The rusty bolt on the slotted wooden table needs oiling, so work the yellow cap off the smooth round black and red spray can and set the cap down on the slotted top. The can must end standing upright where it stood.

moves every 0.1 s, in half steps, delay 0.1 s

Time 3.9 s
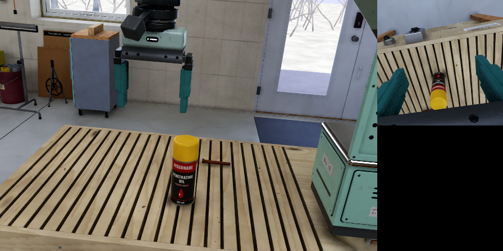C523 R490554394500600500400500508094e565476421

hold
R503504507500494500500
R506510517500486500500
R510514528500478500500
R512520538500470500500e506494538
R515524546500466500500e504496550
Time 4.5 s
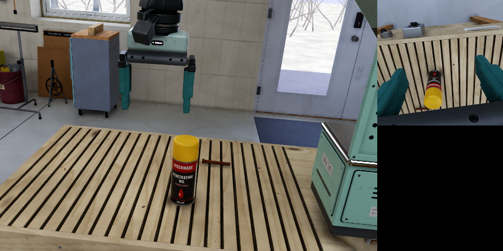C523 R492557400500600500400500492094e566475426

R514522544500466500500e504496545
R514522544500464500500
R514522544500464500500
R514522544500466500500
R514522544500466500500
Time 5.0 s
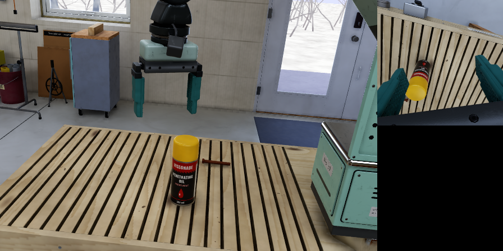C523 R496563412500600500408500460094e568473436

R514524544500466500500
R514522544500466500500
R514522544500466500500
R514522544500466500500
R515524546502464499500
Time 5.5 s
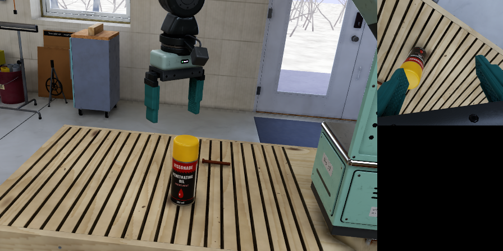C523 R499568423500600500423499436094e570473442

R514524544502464499500
R516524543500466500500
R515522546500466500500
R514522544500466500500
R514524544500466500500
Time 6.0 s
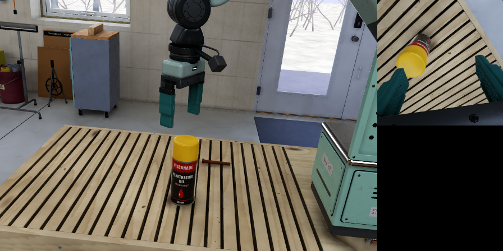C523 R504575436500600500451500413094e572474452

R515524546500464500500
R516522543499466498500
R515522546500466500500
R514522544500466500500
R512522538500468500500
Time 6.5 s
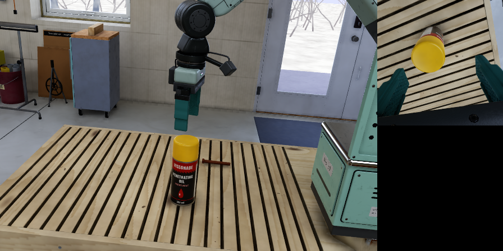C523 R507581446500600500478500402094e573476459

R509516529500476500500
R506508517500486500500
R503502507
hold
hold
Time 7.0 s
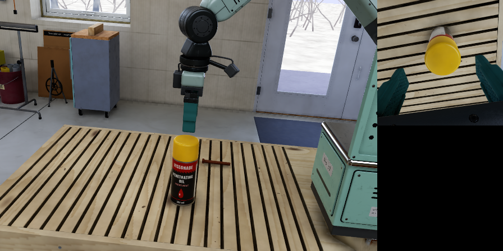C523 R509584452500600500493499400094e574477464

R499504498
R497522497
R493542494
R493560494e469534509
R497570497
R499578498
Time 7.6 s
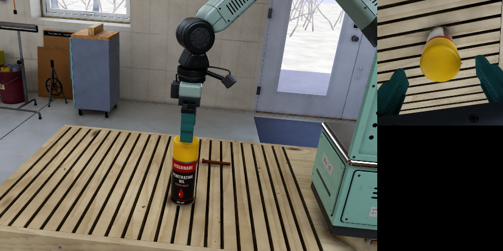C523 R508591451500600500493500400094e570482465

R500574500
R500560500
R501544502
R500522500
R500506500
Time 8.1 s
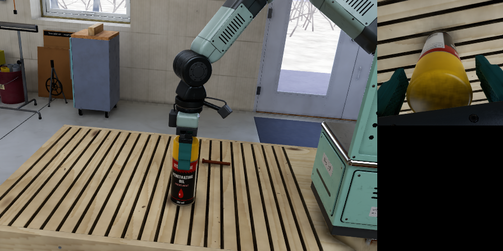C523 R508609451500600500493500400094e562491466

hold
R500500500502500499460
R500500500500500500460
R500500500500500500460
hold
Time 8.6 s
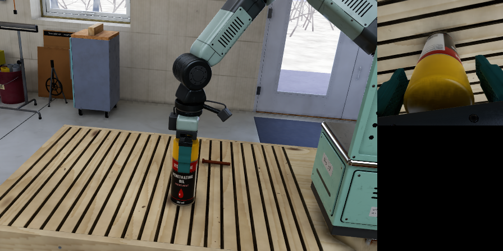C523 R508610451500600500493500400094e561491466

R500500500500500500460
R500500500500500500460
R500500500500500500490
R500500500500500500490
R500500500500500500490
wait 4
R501496508492500501500
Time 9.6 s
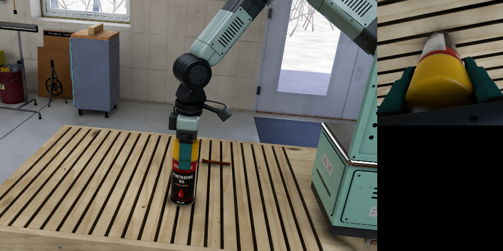C523 R508610451500600500493500400066e561491466

R501492519482500503500
R502492529473500502500
R502492533469500503500
R502492535467500504500
R502494535467500504500
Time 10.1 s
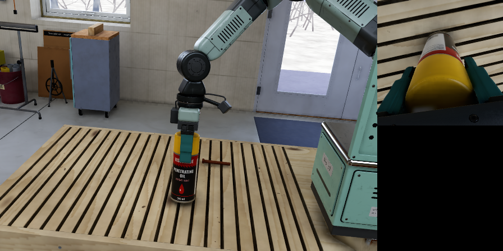C523 R508608456499598482493482402066e568496480

R504498533467500502500
R502502533467500502500
R502504533467500504500
R504506533467502504500
R503508531467502504500
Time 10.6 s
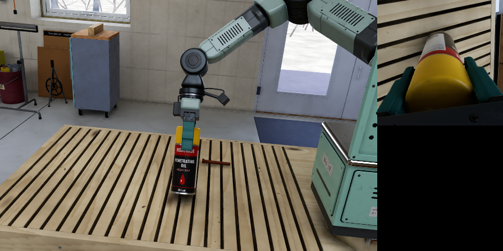C523 R509609466497587451494451413066e580515502

R504512533467500504500
R502514527471500502500
R501512521477500502500
R501510515490500502500
R501508508503500501500e503508503
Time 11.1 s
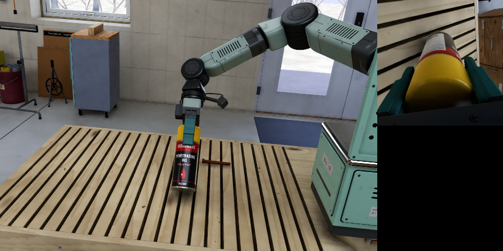C523 R509612473495572431495430428066e584531508

R500508506510500498500e497492499
R501510508515500499500e496482495
R502514510519500499500e493476492
R502516510523500498500e492472490
R502520512525502497500e490470489
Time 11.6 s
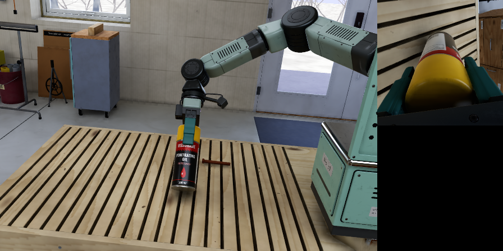C523 R509612473495574433495432426066e584529508

R501522515526502497500
R503522509
hold
hold
R505522502514498497500
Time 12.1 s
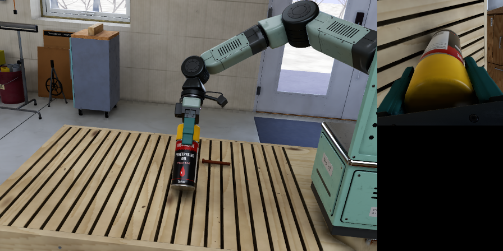C523 R509612475494578438494437422066e583527507

R506518498514498497508
R504502475
R502484454518500496500
R498482449525500497500
R498486460529500498500
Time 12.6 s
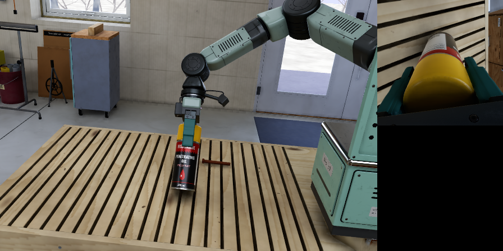C523 R509609468496585447494447416066e581517503

R498490467531500497500
R496494467533500496500
R497498469531500497500
R496500467531500497500
R498500467533500496500
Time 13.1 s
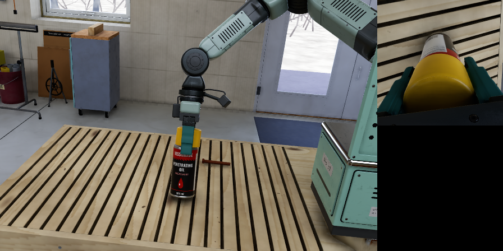C523 R508608460498596471493471405066e574503491

R499502468531500497500
R498502471527500498500
R496502478523500498500
R497502482519500499500
R498502488515500499520
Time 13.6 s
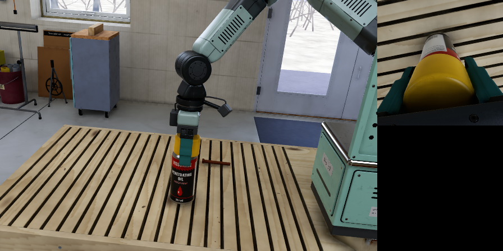C523 R508609452499600497492497400066e563491468

R500502494
hold
hold
R500498500
R502486499
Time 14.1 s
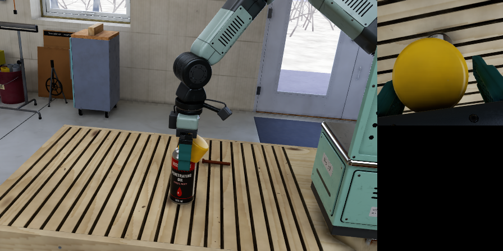C523 R508609452500600500492500400086e562491466

R500472500
R499468498
R499474498
R500486500
hold
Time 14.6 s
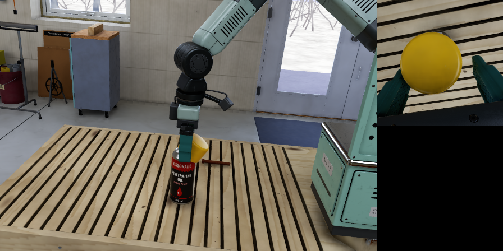C523 R508603451500600500492500400086e565487466

hold
R505502502510500509508
R510502505519500516500
R510500505523498521500
R510500505521500522500
R510500503521500522500e499470417
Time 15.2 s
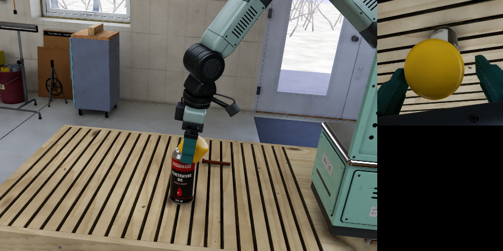C523 R509603452488598512492512401094e565480453

R510498503521500522500
R508498504520500518500e495484400
R508498504517500517500e494492408
R508498504514500514500e497498429
Re499500458
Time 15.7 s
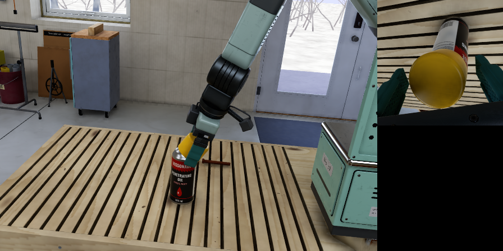C523 R511603453472592527489525404094e565476433

hold
hold
R500500500500502500496
hold
hold
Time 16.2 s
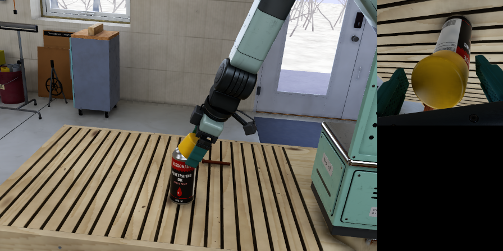C523 R512603453469590530488528405094e565476428

R500500500500498500496
hold
R500500500500500500496
hold
R500500500500500500496
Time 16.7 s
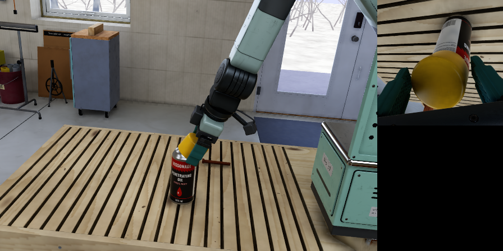C523 R512603453469590530489528405082e565476428

hold
R500500500500500500496
hold
R500500500500500500496
hold
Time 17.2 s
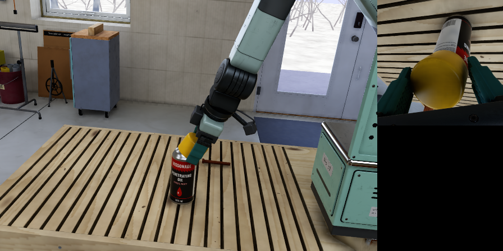C523 R512603453469590530489528405074e565476428

R500500500500500500496
hold
Re501500525
Re503498548
Re504500556
R500500500500500500505e505502554
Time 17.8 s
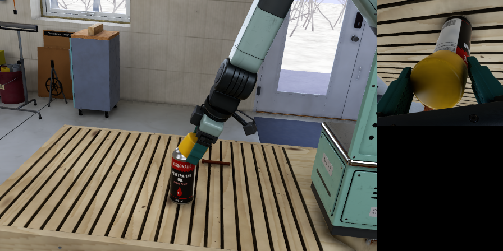C523 R512603453469590530488528405073e565476433

Re503506554
Re503508554
R501504502502500499505e503512554
R501494502e509504541
R504478499500502500500e519488516
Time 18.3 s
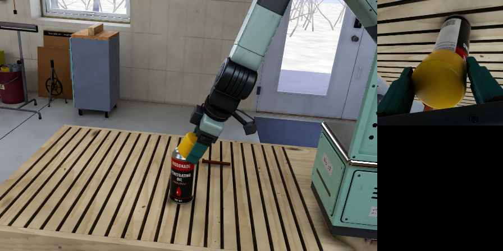C523 R512602453469590530489528405070e566477447

R505456496
R507438495500500500505
R506444493e541462478
R503472497500500500505
hold
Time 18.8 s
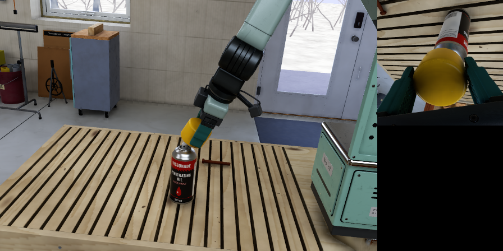C523 R513590452469590531488528405066e575470447

hold
hold
R500488500
R504476499499500498500
R525476497496500495500
R552490496494500489500
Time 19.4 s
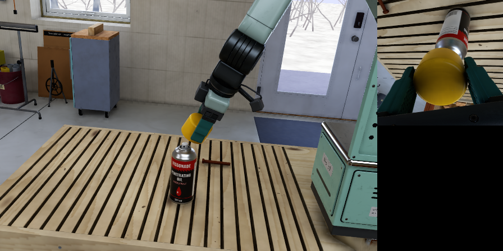C523 R515587452470591530488527404066e579467446

R576510491490500485500
R586530489486500480500
R578558490485500478500
R557580494485500478500
R539596496485500478500
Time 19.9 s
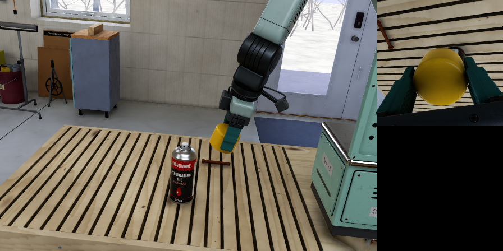C523 R534598450486597519493518402066e579468451

R524600495486500480500
R515600494486500480500
R513598495486500480500
R509586497489500483500
R506574498490500485500
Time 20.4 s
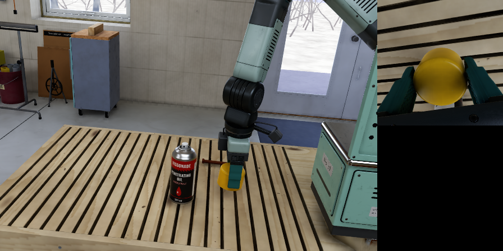C523 R539621449504600508495508400066e564485461

R502554499491500488500
R502540499495500493500
R502526499499500496500
R500516500
R500508500
